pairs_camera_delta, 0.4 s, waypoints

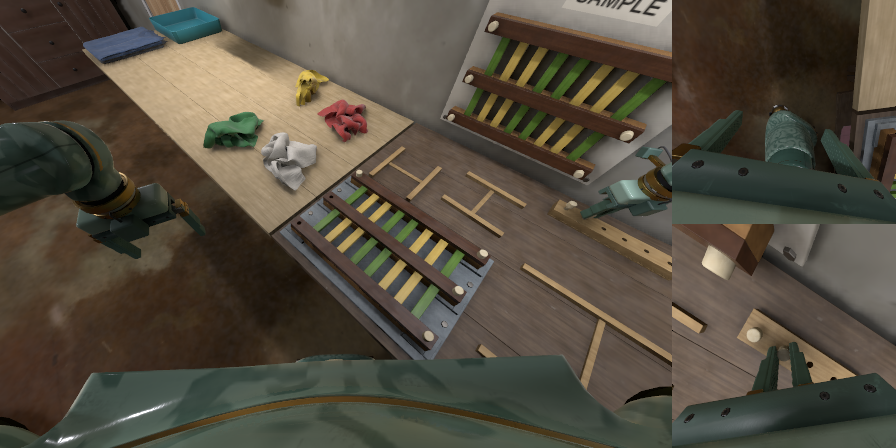R 662 -28 577, 1 38 92, 100 -2 0, 16. L -333 32 444, 0 54 84, 91 -35 23, 110. Base. Camera 519, 0 -54 -84

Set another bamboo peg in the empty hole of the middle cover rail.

R: position x=+0 y=-11 z=-16 grip=-16 | L: position x=+0 y=+0 z=+0 | base forward=+0 left=+0 turn_left=+0.0
